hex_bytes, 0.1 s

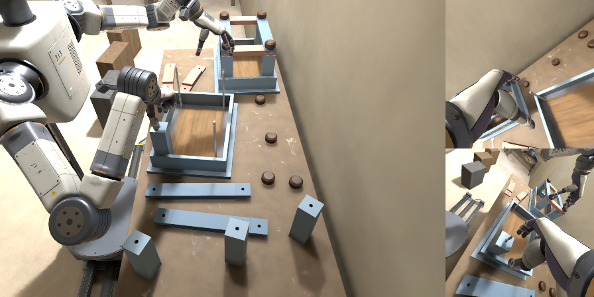R -196 586 679, 2 100 1, 12 -1 99, 62, tips 15 8 125, 24 85 125, 6 85 126, -10 41 66, -21 39 59. L -35 540 977, 0 100 0, -100 0 -3, 96, tips 15 12 123, 21 -106 124, 4 -106 125, -13 -107 122, -28 -104 102. Camera 821, -1 73 68, 100 1 0

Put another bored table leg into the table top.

74C7447B28017FD81B5C2800800800800800800800800800800800800800800800800800800800800800000800800800800800800800800800800800800800800800
